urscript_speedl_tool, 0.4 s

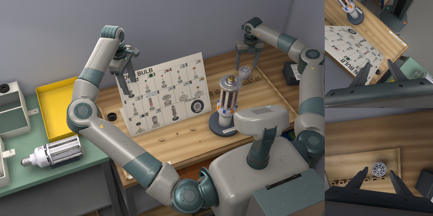R 403 1387 1477, 0 100 0, 99 0 12, 81. L -162 1150 1121, 16 99 -4, -32 1 -95, 65. Base. Camera 1468, -2 76 65, 100 2 0

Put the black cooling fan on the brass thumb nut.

speedl(in_tool([-0.001, -0.001, -0.001, 0.00, 0.00, 0.00]), a=5) # right
rq_move(94) # right
speedl(in_tool([-0.226, -0.030, 0.130, 0.18, 0.07, -0.96]), a=5) # left
rq_move(125) # left
set_base([0.000, 0.000, 0.000])
